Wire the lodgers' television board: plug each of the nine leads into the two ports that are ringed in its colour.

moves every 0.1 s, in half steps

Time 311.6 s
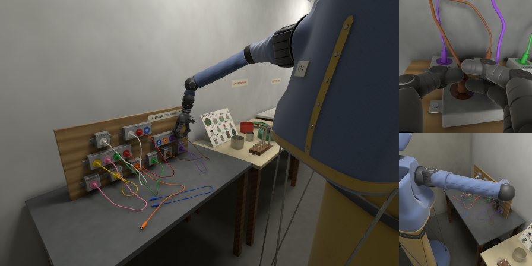C519 R467612564478597495439482423000t500486661i515503660m485511661e583478577

R496496502
R500496500
hold
hold
Rt500523483i500486490m500481489
Rt500511491i500499495m500492494
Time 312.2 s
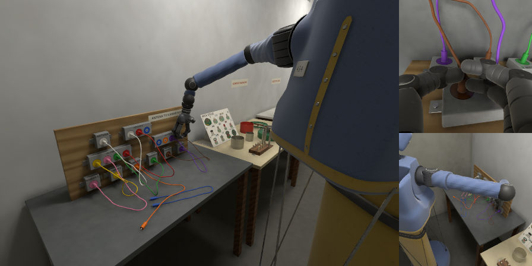C519 R467612564477597495439482423000t500486661i515503660m485511660e583478577

Rt500496498i500513499m500505498
Rt500491498i500518501m500510500
Rt500490499i500517502m500511501
Rt500491499i500509501m500508501
Rt500497500i500503500m500503500
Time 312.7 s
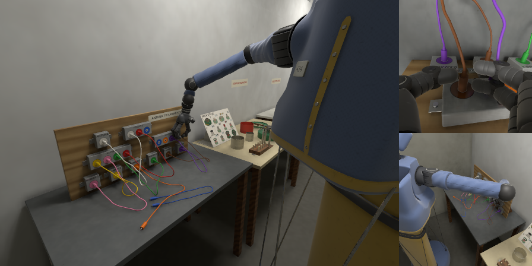C519 R466612564477597495439482423020t500478659i515521660m485520660e583478577

Rt500501500
R510486493e507508501
R523468487t500501500
R543460469
R564466439500498500500
